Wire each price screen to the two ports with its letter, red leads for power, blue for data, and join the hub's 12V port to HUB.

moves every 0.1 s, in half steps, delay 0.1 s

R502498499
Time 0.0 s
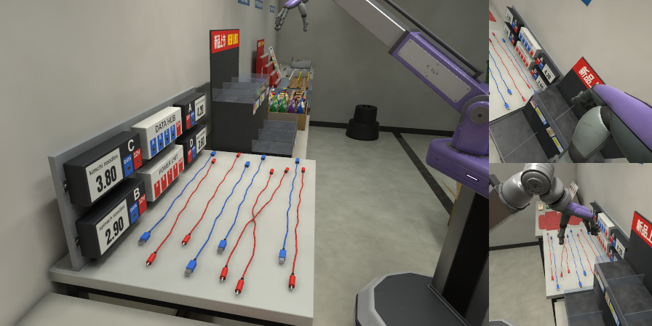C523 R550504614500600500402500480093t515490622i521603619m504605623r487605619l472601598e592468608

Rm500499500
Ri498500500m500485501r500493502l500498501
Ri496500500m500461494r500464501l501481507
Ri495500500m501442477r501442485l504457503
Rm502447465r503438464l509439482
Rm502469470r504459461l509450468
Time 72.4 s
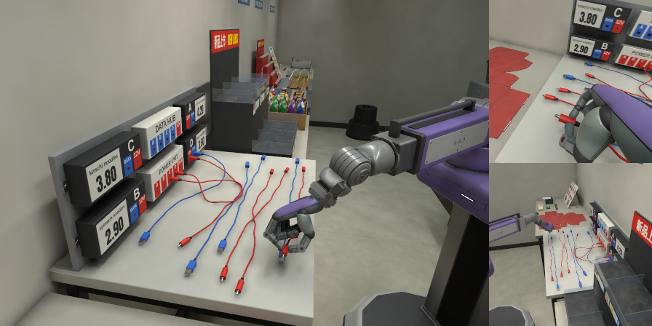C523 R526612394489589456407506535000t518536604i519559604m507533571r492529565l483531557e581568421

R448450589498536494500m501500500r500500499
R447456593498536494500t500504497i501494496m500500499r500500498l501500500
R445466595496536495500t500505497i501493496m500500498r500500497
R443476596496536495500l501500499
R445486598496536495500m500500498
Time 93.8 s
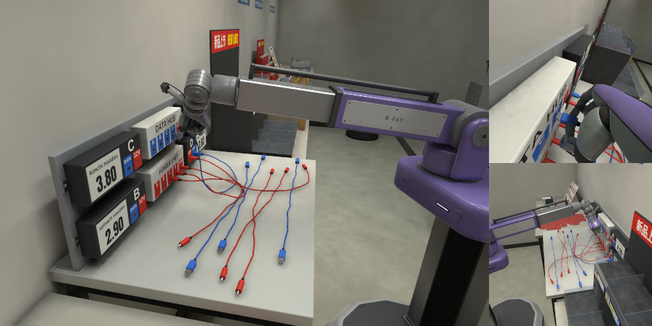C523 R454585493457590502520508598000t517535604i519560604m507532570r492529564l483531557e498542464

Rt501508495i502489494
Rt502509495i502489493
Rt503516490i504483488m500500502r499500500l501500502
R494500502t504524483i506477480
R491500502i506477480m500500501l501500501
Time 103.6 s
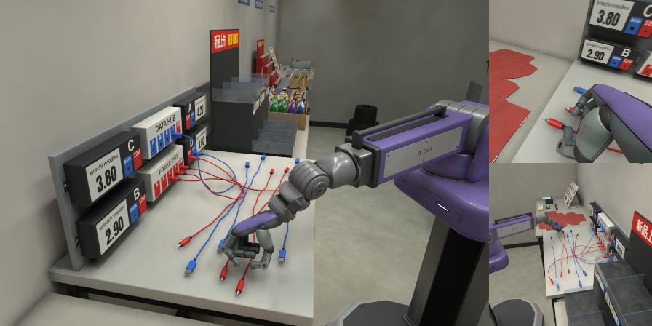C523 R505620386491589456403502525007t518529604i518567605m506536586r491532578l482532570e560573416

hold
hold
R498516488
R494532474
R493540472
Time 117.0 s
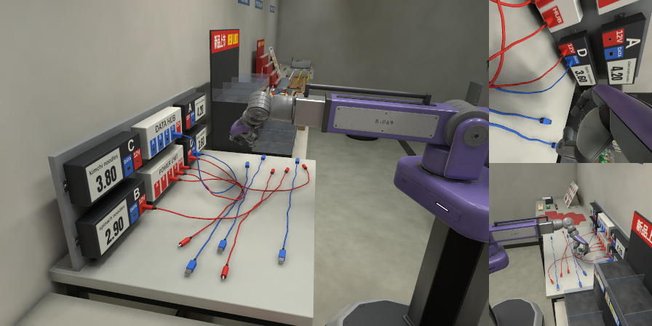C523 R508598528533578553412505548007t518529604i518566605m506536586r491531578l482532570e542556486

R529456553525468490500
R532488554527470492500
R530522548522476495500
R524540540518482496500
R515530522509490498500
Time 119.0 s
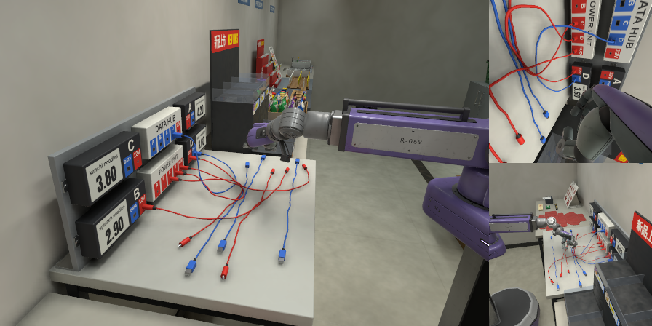C523 R519597499521561577403504523007t518529604i518566605m506536586r491531578l482532570e560562446

B504532500
B503519500
hold
hold
hold
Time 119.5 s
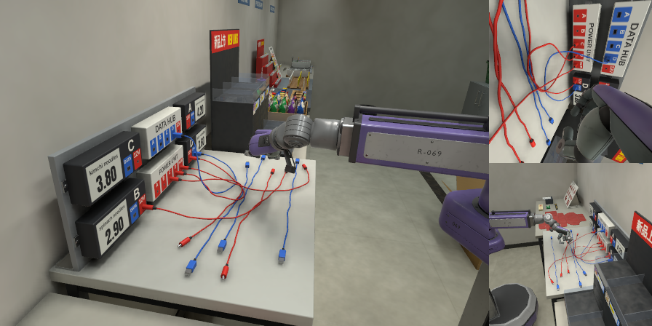C523 R520597488521561577403504523007t518529604i518566605m506536586r491531578l482532570e560562437

hold
hold
hold
hold
R509510524
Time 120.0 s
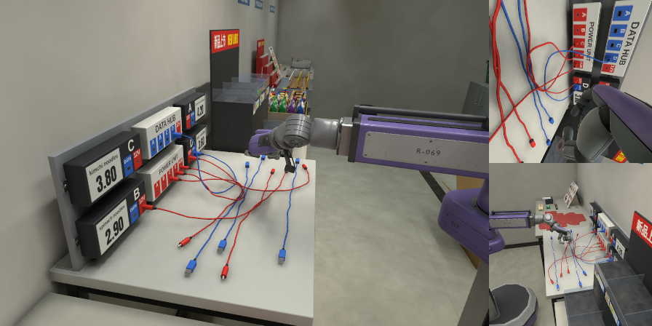C523 R520597488521561577403504523007t518529604i518566605m506536586r491531578l482532570e560562437

R516520549
R523528571
R525534580
R526540581
R525544580
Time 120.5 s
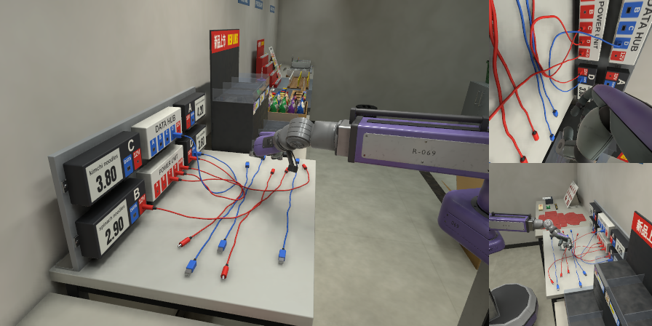C523 R525604504521561577403505523007t518529604i518566605m506536586r491531578l482532570e564568450

R524552573
R521556565
R517552550
R514542537
R508524519
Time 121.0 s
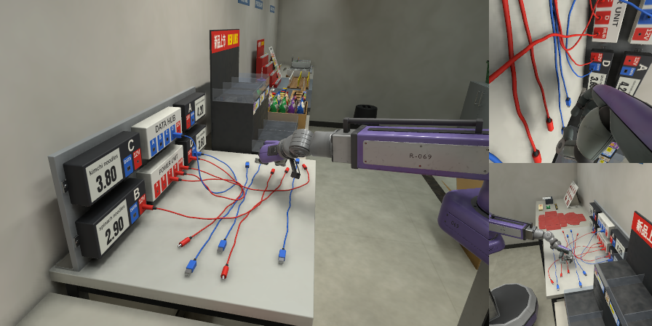C523 R530617520521561577403505523007t518529604i518566605m506536586r491531578l482532570e567578463

hold
R500498500502500499500
hold
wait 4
R499500498
hold
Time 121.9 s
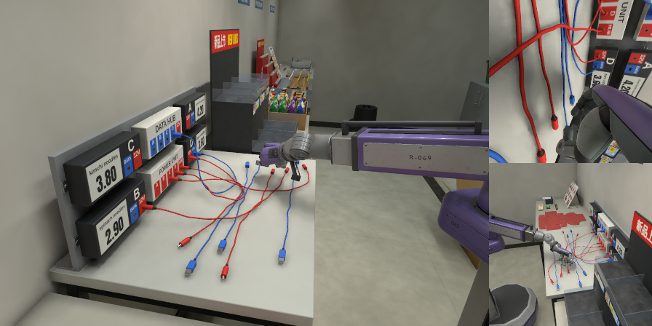C523 R530618521521560577403505523007t518529604i518566605m506536586r491531578l482532570e567579464

R500500497
hold
hold
hold
R504516515
R507532528500500503500
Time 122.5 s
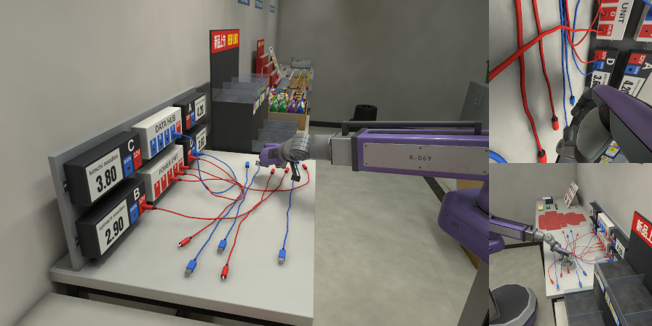C523 R530619521521560577403505523007t518529604i518566605m506536586r491531578l482532570e567580464

R507540528
R505536519
R502524509
R501508502
hold
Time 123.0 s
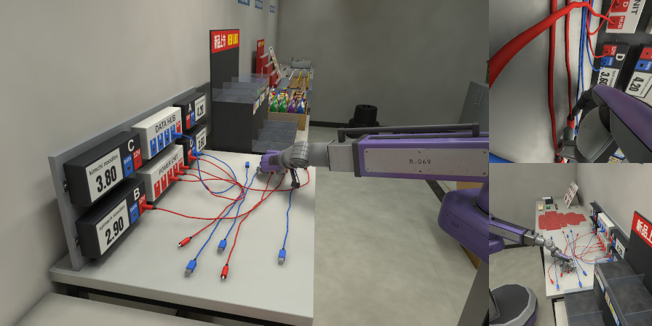C523 R531627526520560577403504523007t518529604i518566605m506536586r491531578l482532570e568587468

Rt500502500i500498500
R500500500t500505500i501495499
hold
Ri501495499
Rt500502500i501496499
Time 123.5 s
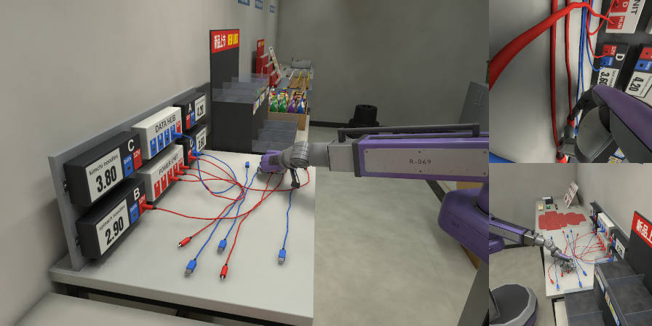C523 R531627526520560577403504523001t518533604i518562604m506536586r491531578l482532570e568587468

Ri501496500
Rt500502500i500496500
Rt500503500i500496499
Rt500500499i500499499
Rt501503498i501496498m500500498r500500498l501500499
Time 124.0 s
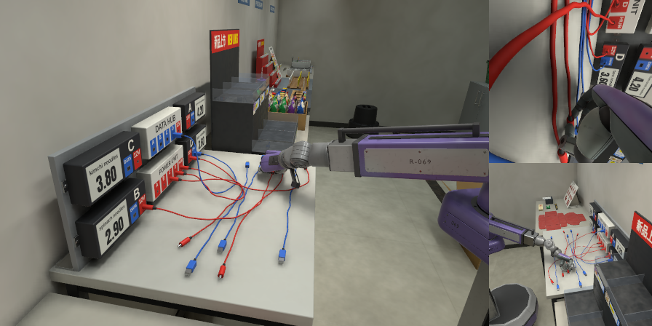C523 R531627526520560577403504523000t517535604i519559604m506536586r491531578l482532570e568586468

Rt501506497i501494497m500498496r500499496l502499496
Rt501507497i501493497m500498496
Rm500498496r500499496l502499496
R500502500t501507497i501493497m500498496r500499496l501499496
Rm500499496r500499496l501499496
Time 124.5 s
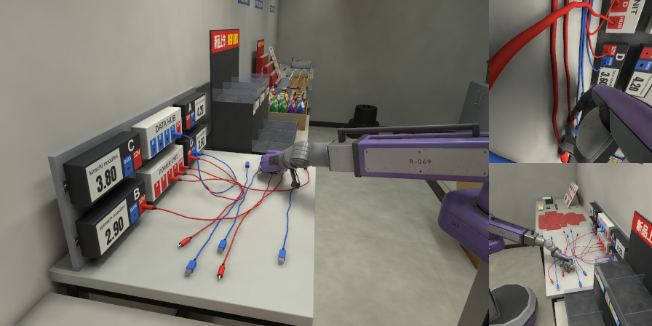C523 R531627526520560577403504523000t517535604i519558604m507534582r491530575l483531565e568587468

Rm500499496r500499496l501499496
Ri501493496m500499496r500499496l501500497
Rt501507496m500499496r500499496
Rm500499496r500499496l500501498
Rm500499496r500499496
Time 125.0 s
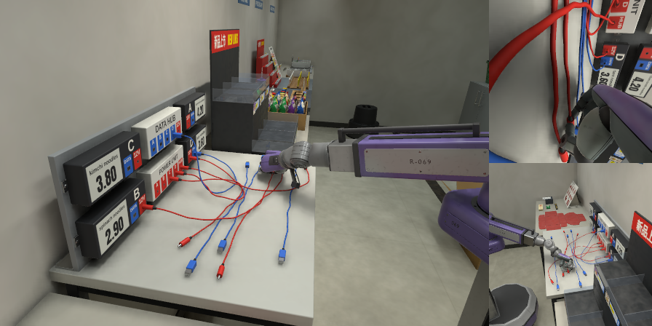C523 R531627526520560577403504523000t517536604i519558604m507532575r492529569l484530560e568587468

hold
Rm500500497r500500496l500501498
R499486498502498499500
R496458495500492497500
R487440480500484497500t501506497i501494497m500501498r500500497
